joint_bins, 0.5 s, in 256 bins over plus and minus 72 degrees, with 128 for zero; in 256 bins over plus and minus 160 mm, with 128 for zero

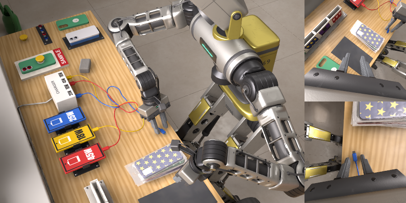R joints 74 25 -94 116 -101 68 -19, 300 24 769, -12 32 -94, 94 35 0, 32. L joints 7 68 17 119 97 -98 150, 364 332 924, 23 -41 -88, -87 -50 0, 32. Torso joints 310. Base. Camera 676 941 1965, -24 -64 -73, -92 38 -3

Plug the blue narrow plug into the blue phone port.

128 128 128 128 127 128 128 0 128 128 128 128 128 128 128 73 128 128 128 128
